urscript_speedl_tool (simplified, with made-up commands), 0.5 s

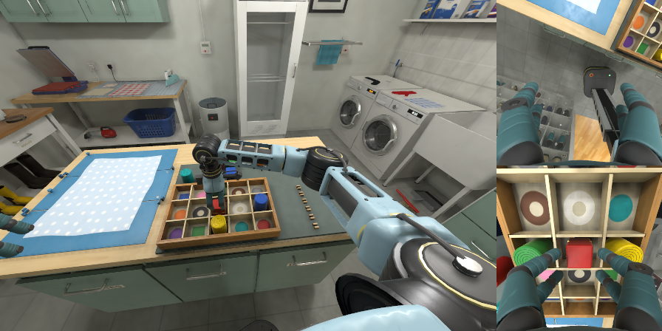R -110 486 368, 0 100 0, 12 0 -99, 50, tips 19 -33 131, 19 34 131, -19 33 131, -19 -33 131. L -402 242 83, 0 100 0, 89 0 45, 112, tips 19 66 131, 19 -66 131, -19 -66 131, -19 66 131. Base. Head -26 41. Camera 580, 0 66 75, 100 0 0

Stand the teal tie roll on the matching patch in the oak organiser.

right: speedl(in_tool([0.001, -0.001, -0.009, 0.00, 0.00, 0.00]), a=5)
right: rq_move(140)
right: set_thumb([0.000, 0.000, 0.000])
right: set_index([0.000, 0.000, 0.000])
right: set_middle([0.000, 0.000, 0.000])
right: set_ring([0.000, 0.000, 0.000])
left: speedl(in_tool([0.000, 0.000, 0.000, 0.00, 0.00, 0.00]), a=5)
left: rq_move(0)
left: set_thumb([0.000, 0.000, 0.000])
left: set_index([0.000, 0.000, 0.000])
left: set_middle([0.000, 0.000, 0.000])
left: set_ring([0.000, 0.000, 0.000])
set_base([0.000, 0.000, 0.000])
set_head([0.00, 0.00])
